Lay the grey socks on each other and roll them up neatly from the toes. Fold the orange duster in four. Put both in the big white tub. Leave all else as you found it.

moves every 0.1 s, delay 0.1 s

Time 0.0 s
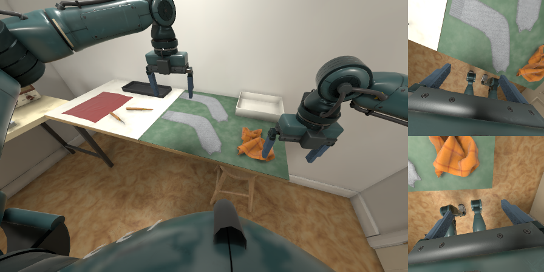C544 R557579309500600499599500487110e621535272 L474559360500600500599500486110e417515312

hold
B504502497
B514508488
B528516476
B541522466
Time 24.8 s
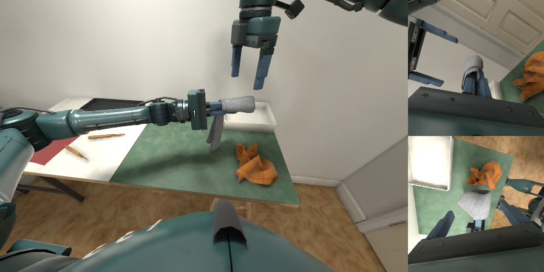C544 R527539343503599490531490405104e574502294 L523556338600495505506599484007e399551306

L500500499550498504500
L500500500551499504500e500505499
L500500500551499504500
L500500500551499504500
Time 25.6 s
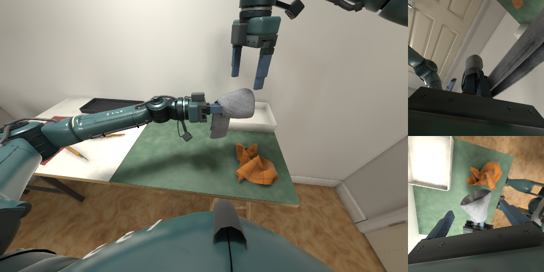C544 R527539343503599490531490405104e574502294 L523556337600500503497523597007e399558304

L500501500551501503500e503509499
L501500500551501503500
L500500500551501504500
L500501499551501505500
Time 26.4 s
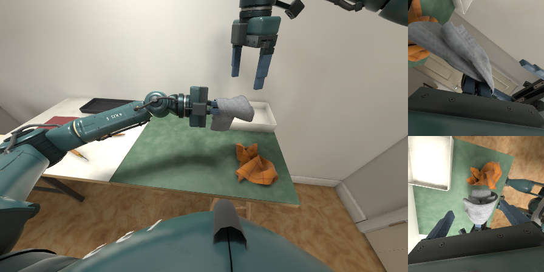C544 R527539343503599490531490405104e574502294 L523557338599510505509405529007e400562304

L499501502550502511500
L500501502550502511500
L500501501550502512500
L499501502550501512500
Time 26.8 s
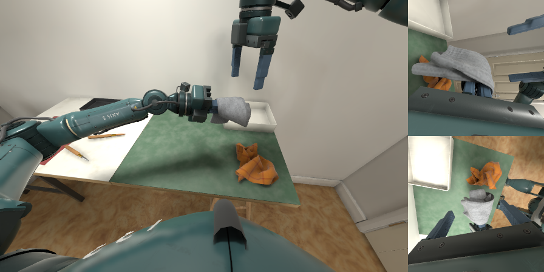C544 R527539343503599490531490405104e574502294 L523558338597519514523413457007e399557305

L499500503550501511500e496483501
L499500502549502511500
L500499502549502512500
L500500502537501510500
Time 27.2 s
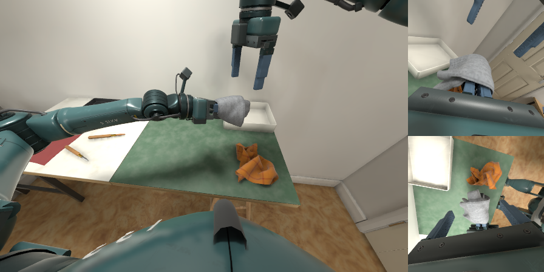C544 R527539343503599490531490405104e574502294 L523558339594520528532478408007e398553305

L500499501519500505500
hold
hold
hold
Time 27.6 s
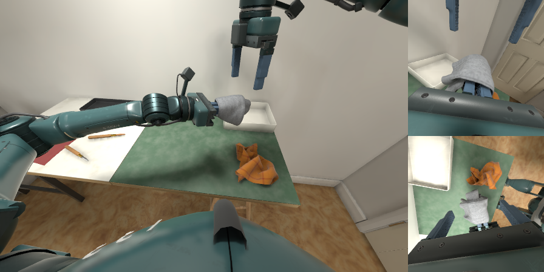C544 R527539343503599490531490405104e574502294 L523558340593519531532495406007e398554305

hold
hold
hold
hold
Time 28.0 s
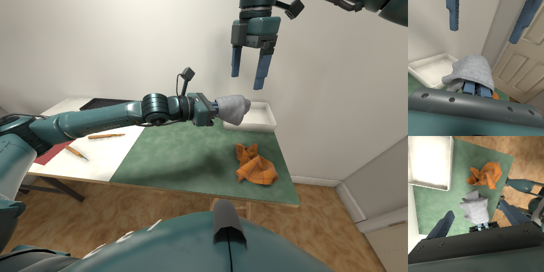C544 R527539343503599490531490405104e574502294 L523558340593519531532494406007e398554305

hold
hold
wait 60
R499515499495500499500
R499530498490500497500e490511508
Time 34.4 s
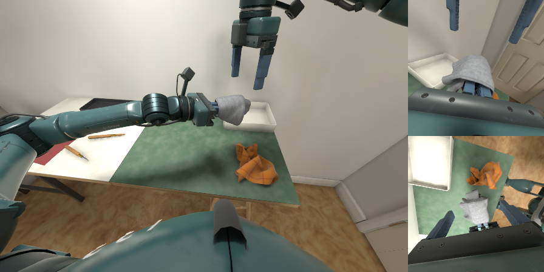C544 R527540343503599490531489405104e574502294 L523558340593519531532494406007e398554305

R499537497488500496500e486511509
R499534496489500496500e488513509 L500500500
R500531494491500497500e494515508
R502528493493500498500
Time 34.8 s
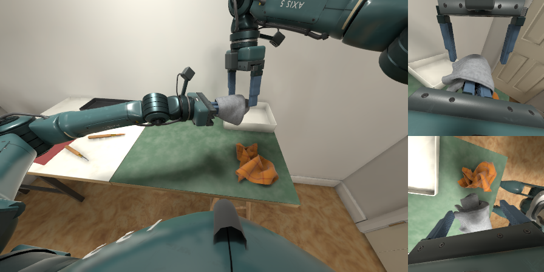C544 R526556341509596472530471409104e569509299 L523558340593519531532494406007e398554305

R503526492493500498500
R503524492494500498500
R501515495
R501505498499500500500
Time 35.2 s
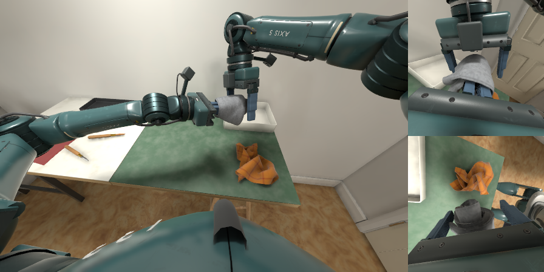C544 R527565338512593465529463412104e570513300 L523557340593519531532494406007e398554305

hold
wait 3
R500500500500500500460
R500500500500500499460
R500500500500500499460
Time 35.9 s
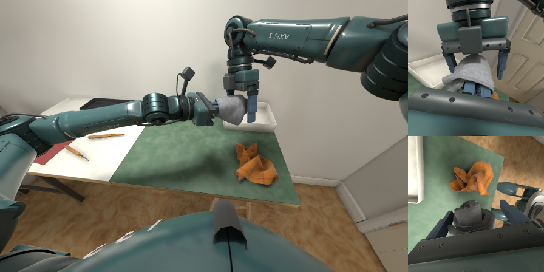C544 R527565338511593465529463412100e570514300 L523557340593519531532494406007e398554305

R500500500500500500460
R500500500500500500460
R500500500500500500460
R500500500500500500460
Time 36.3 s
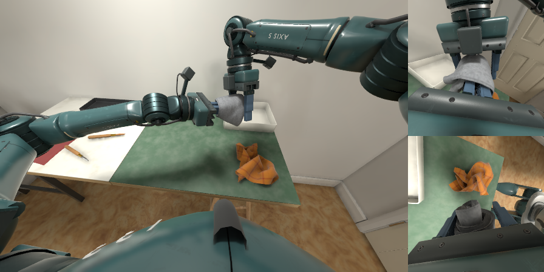C544 R527565338512593465529463412069e570514300 L523557340593519531532494406007e398554305

R500500500500500500490
R500500500500500500490
R500500500500500500490
R500500500500500500490
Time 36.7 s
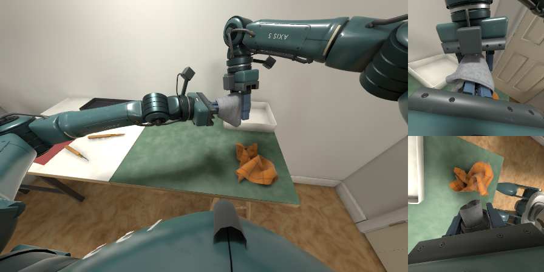C544 R527565338512593465529463412044e570514300 L523557340593519531532494406007e398554305

R500500500500500500490
R500500500500500500490
R500500500500500500490
R499499499500500500490
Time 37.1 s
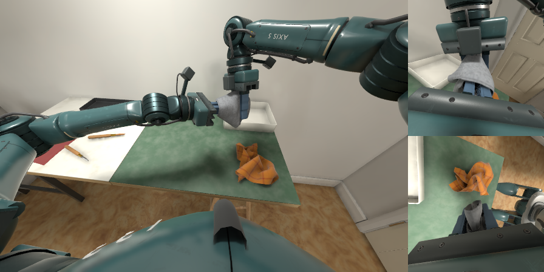C544 R527565338512593465529463412027e570514300 L523557339593519531532494406007e398554305

R499499499500500500490
R500500500500500500490
R500500500500500501490
R500500499500500500490
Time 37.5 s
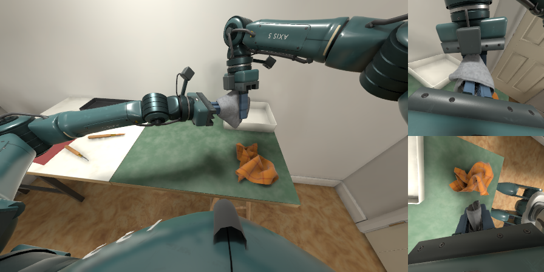C544 R527565338512593465528463412021e570514300 L522557339593519531532494406007e398554305

R499499499499500500490
R499499499499499500490
R499500499500499500491
R499500499500500500500
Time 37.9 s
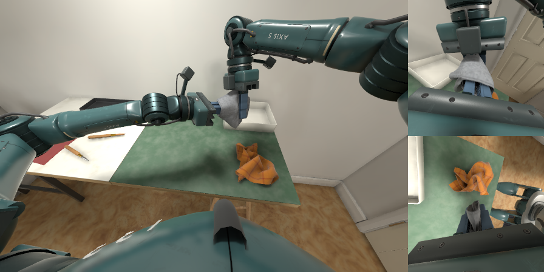C544 R528565338512593465529463412018e570514300 L522557339593519531532494406007e398554305

hold
hold
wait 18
L501500501501500500510
L501500501501500500507
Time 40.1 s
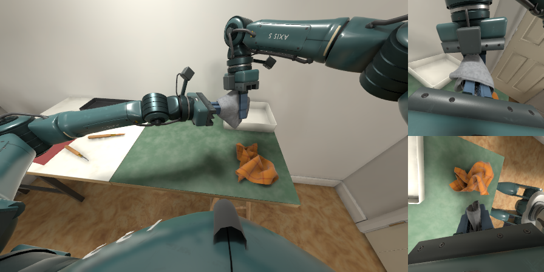C544 R527565338511593465528463412018e570514300 L522557339593519531532494406007e398554305

hold
R500500499 L500501501500500501500
hold
hold
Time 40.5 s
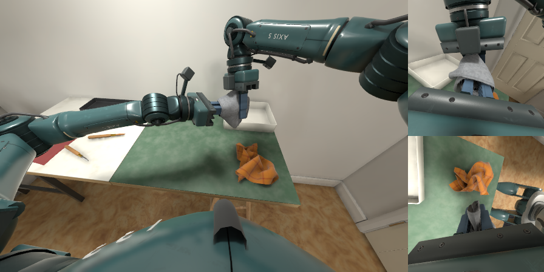C544 R527565338512593464528463412018e570514300 L522557339593519530532494405012e398554305

L499500501
R502500500 L493499499
R505501501 L485497496
R508501502 L480496495
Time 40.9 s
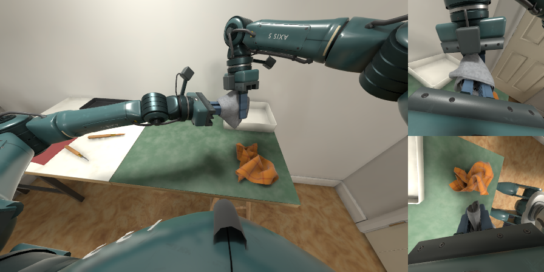C544 R527565338511593464529463412017e570514300 L522557339593519530532494405012e397553304

R509501502 L479496494
R508502503 L480496493
R507502502 L481495493
R507502502 L481496493
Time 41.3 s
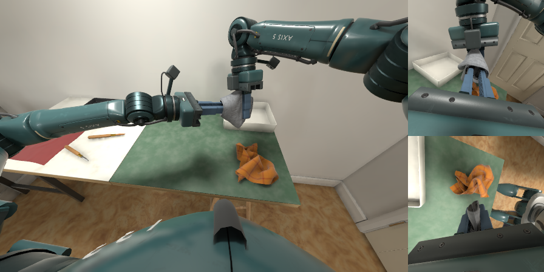C544 R531566339511593464529463412016e572514300 L513556337593519531532495405014e389548298

R507501502 L481496493
R504501502 L488497496
L496499498
R500500500
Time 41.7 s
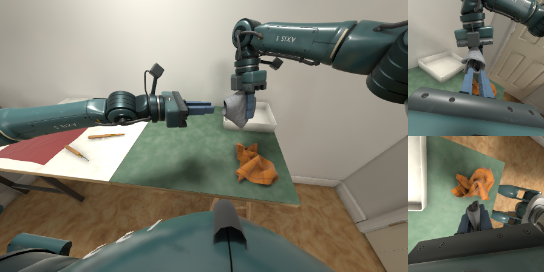C544 R533566340512593464529463412016e573515300 L506554334593519531532495405014e383543292

hold
hold
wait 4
R489506511504490500500 L487504501489492506500
R479512522508479501500 L474509502477484511500e490490488
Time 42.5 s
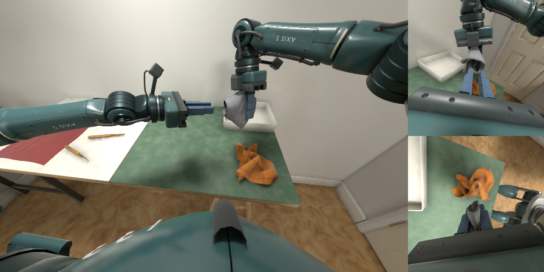C544 R533566341512593465530463412016e571515301 L505554334593521531533493406014e382543291

R473515527510474500500 L467510502473479511500e490486487
R474515528511475501500 L468509502474477509500e493489490
R474515528511475501500 L468509502475476508500
R473515528511475501500 L467509502475474506500
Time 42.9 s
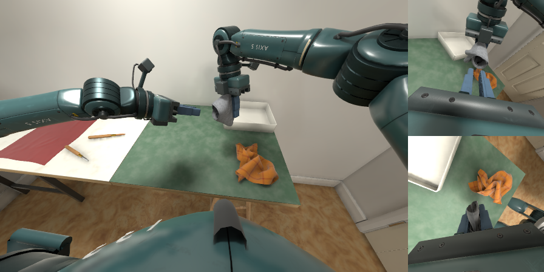C544 R523572350520596482557474422016e561517303 L493558335578545543559471425014e379540287

R472515528511474501500 L467508502477471504500
R472515527511475501500 L467508501480470503500
R473516524511476503500 L467508501481469502500
R475519520511478506500 L467507501482468502500
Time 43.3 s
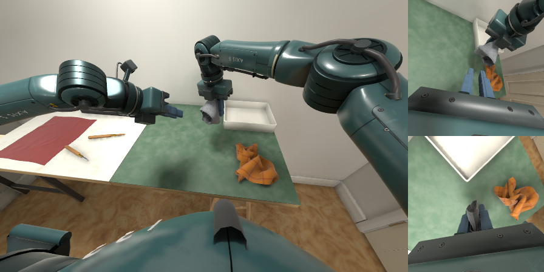C544 R510580363520598507584487448016e550522304 L478562336551568552586456473014e378536285

R477523514510482511500 L468507500484467501500
R479524509510485516500 L468506500487466500500
R479524506510487519500 L468506500489465500500e503493504
R478523505509489519500 L468506500490465500500e503492504
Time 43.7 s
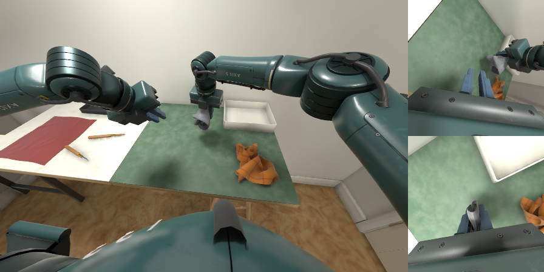C544 R502588368503597523595505468016e555526305 L465564336527579554588456520014e379535286

R478521505507493518500 L468506500491465499500
R478517505505498518500 L469506499493465499500
R478515504504500518500 L469505498495464499500
R478514505504500518500e506518501 L469505499497463499500
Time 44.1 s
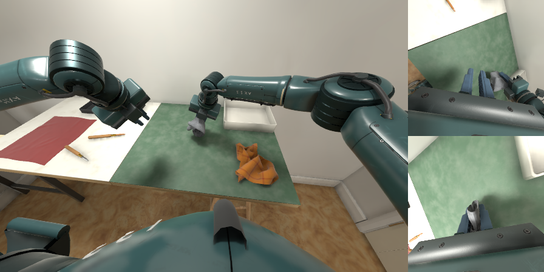C544 R492597370475591532592533480016e564534306 L452567336500586551565461566014e380533288

R477514505504499518500e506520499 L469505499498463499500
R479513505504499516500 L472504498498466500500
R488509503502500510500 L483502498499479500500
R496502501501500504500 L494501499500492500500
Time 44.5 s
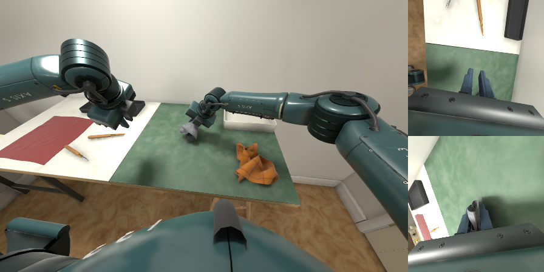C544 R483602372453580537581556483016e566542305 L439568335476588541522464591014e381532289

hold
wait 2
R500500500
hold
hold
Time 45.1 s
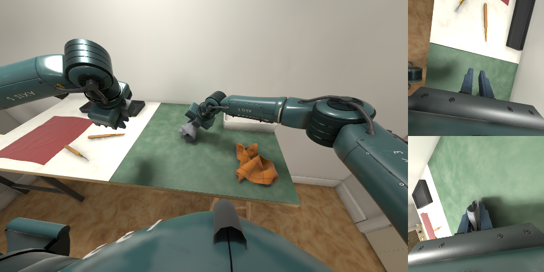C544 R482603373450578537579558483016e566543305 L437568335473588539516464592014e381532290

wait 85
R502499500500500499540 L500500500500500500524
R504499499499500498540
R505499499499500497540 L501500500
R505499499499500496500
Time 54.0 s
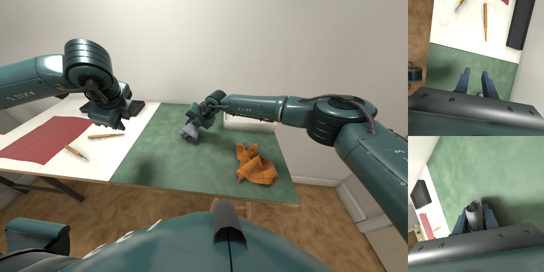C544 R483603372452580537581557482035e566543305 L437568335473588539516464592032e381532290

R505499499500500496500
R505499500500500497500 L501500500
R505498505501501497500
R506497512503503498500 L502501501
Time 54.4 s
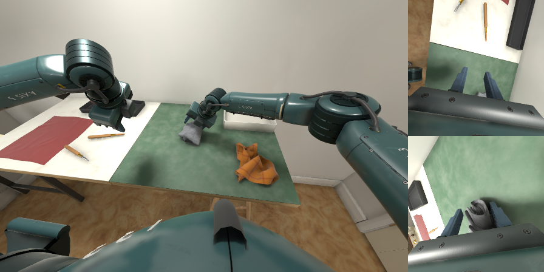C544 R485602372456582537583552482062e566541306 L438568335473588539516464592038e381532290

R506497517505504498500 L503501501
R508495519506504498500 L504501501
R509488515506503499500 L504502500
R512481510504502499500 L504503500
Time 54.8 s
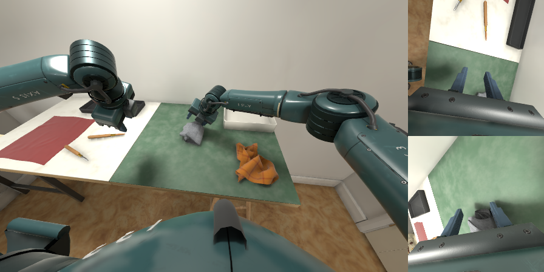C544 R488599380461580546584551482062e565539306 L439569335473588539516464592038e383532291

R516471503502501500500 L505503501
R519464498 L506503502
R520460495 L507503501
R521462494500501500500 L508503501
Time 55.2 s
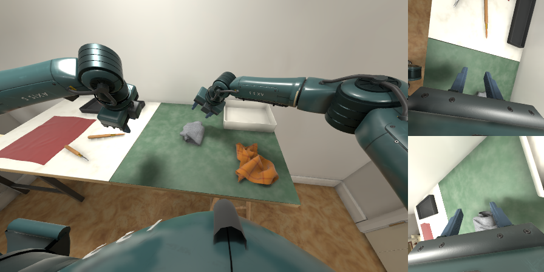C544 R496585380462579548584552482062e573531304 L442570336473588539516464592038e384533294

R527468492498508500500 L513505502e509496510
R536476488495515499500 L521507504e514491515
R545486485492524499500 L529509506e522489521
R551493482490530499500 L535510507499500500500e530488525
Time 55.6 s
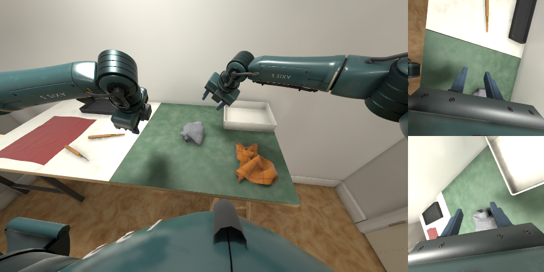C544 R508575376470582549580550467062e580523301 L448573337473588539516464592038e388531298

R555496481489533498500 L538510507e533488525
R555496480488533498500 L539510507e535492524
R555497479488534498500 L538511507
R555497478489534498500 L538511507
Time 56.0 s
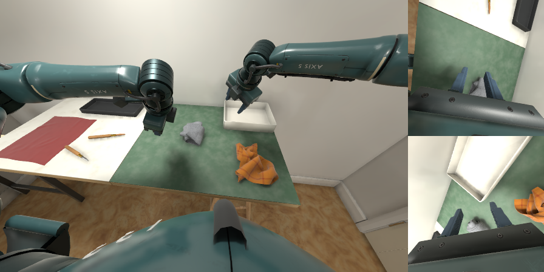C544 R531573368495590544555539426062e589515295 L464578340473588538516465592038e402527308

R553498478489533499500 L539511507499501499500
R552500478490532500500e516493487 L541512507498501498500
R550505480491530503500e520497485 L546513508495501496500
R548508481493529506500 L551514507491501494500
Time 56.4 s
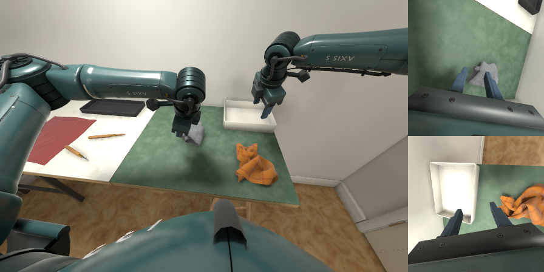C544 R554573359513595528514526405062e596511289 L481583343474590536516467593038e418529316

R547510482494528507500 L553515507489502493500
R546511482495527507500 L553516507489502492500
R546511482495528508500 L553515507490501492500
R546511482494528508500 L553514507490501493500
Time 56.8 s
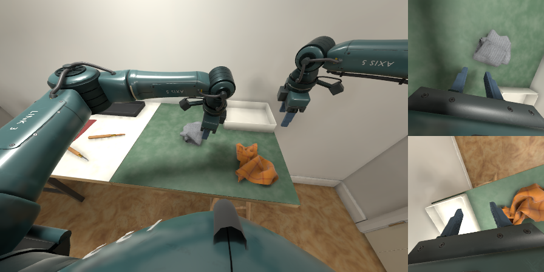C544 R574577351512598515471518406062e607514281 L504589345484596522515480597038e436534320

R545510483494527507500 L553515507489502493500
R545510483495527507500e518507481 L553515507489502492500
R544510483495527507500 L552514508490502492500
R542509484495526507500 L550513507491502493500
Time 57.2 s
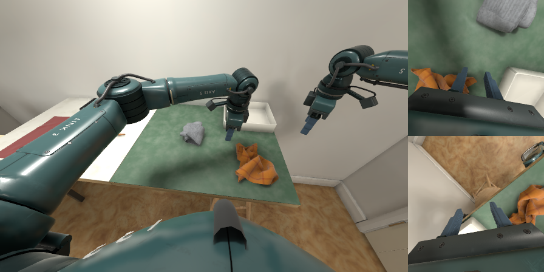C544 R593581344504600503435505425062e617518273 L527596348494600506515495599038e456540320

R527507490497517504500 L532508505494501495500
R510502496 L512503502
R500499500500500500500 L500500502500500499500
hold
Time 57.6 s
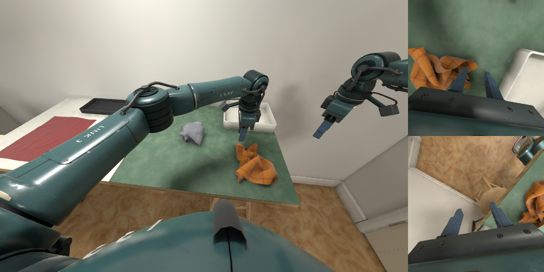C544 R603583340499600499421499439062e621520268 L538598349500600498516502599038e471543316

hold
L502517501500499500500
L503532502500498500500
L503533501
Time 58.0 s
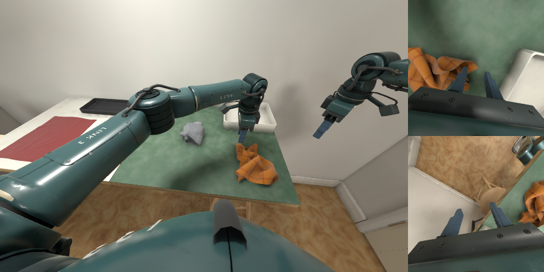C544 R602583340499600499421499439062e621520268 L538603350500600498515502599038e471544316

L501521501
L500510501
L500505500
hold
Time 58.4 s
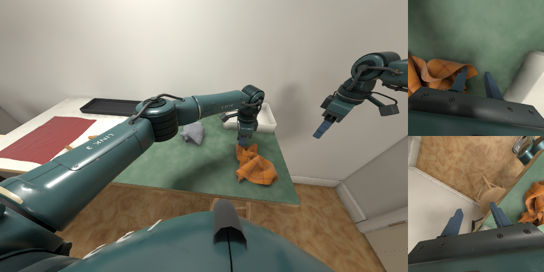C544 R602583340499600499421499439062e621520268 L539610350500600498515502599038e473549315

hold
L499505499500500500462
L499505497
L499505496
L499505495
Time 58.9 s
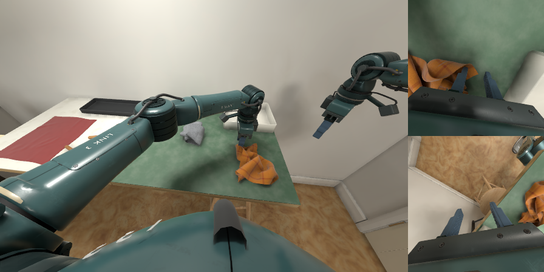C544 R602583340499600499421499439062e621520268 L539610350500600498515502599038e473549315

L499505495
L499505495
L499505496
L499505497
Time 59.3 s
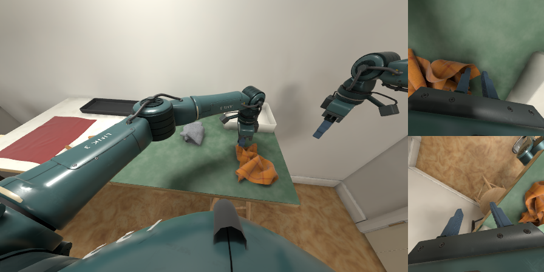C544 R602583340499600499421499439062e621520268 L539610348500600498515502599021e471549316

L498505497
L498505498
hold
hold
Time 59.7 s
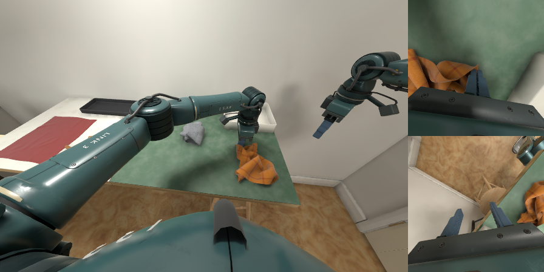C544 R602583340499600499421499439062e621520268 L539610347500600499515501599002e470549316

hold
R495501501500500500476 L496493499
R490502502 L493480498501500500500
R485503503 L490473499
R480504504 L486475499501500498500
